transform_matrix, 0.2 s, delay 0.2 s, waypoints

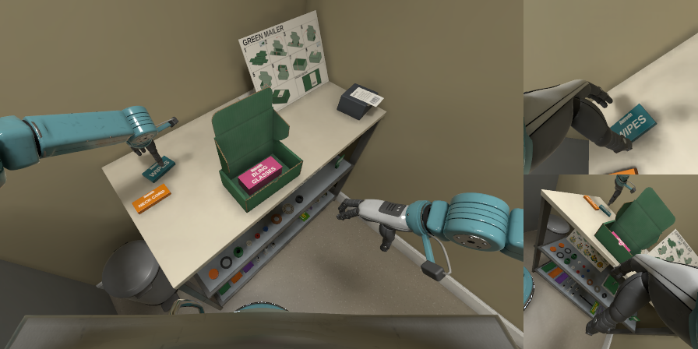R 318 -241 114, 0 0 -100, 71 71 0, 96, tips 15 -12 123, 21 104 125, 4 106 125. L 583 361 74, -1 -2 -100, -57 -82 2, 79, tips 15 0 125, 21 -94 125, 4 -94 125. Base. Head 0 54. Camera 119 0 623, 58 0 -81, 0 -100 0
right matrix: -0.705 0.709 -0.001 0.318 0.709 0.705 -0.004 -0.241 -0.002 -0.003 -1.000 0.114; gripper: 0.096; thumb: 0.015 -0.012 0.123; index: 0.021 0.104 0.125; middle: 0.004 0.106 0.125
left matrix: 0.823 -0.567 -0.005 0.583 -0.567 -0.823 -0.022 0.361 0.008 0.021 -1.000 0.074; gripper: 0.079; thumb: 0.015 0.000 0.125; index: 0.021 -0.094 0.125; middle: 0.004 -0.094 0.125
base: 0.000 0.000 0.000
head: -0.001 0.950

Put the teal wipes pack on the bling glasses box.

right matrix: -0.705 0.709 -0.001 0.317 0.709 0.705 -0.004 -0.240 -0.002 -0.003 -1.000 0.113; index: 0.021 0.106 0.124; middle: 0.004 0.106 0.124
left matrix: 0.823 -0.568 -0.005 0.583 -0.567 -0.823 -0.022 0.361 0.008 0.021 -1.000 0.034; thumb: 0.015 -0.001 0.125; middle: 0.004 -0.094 0.126
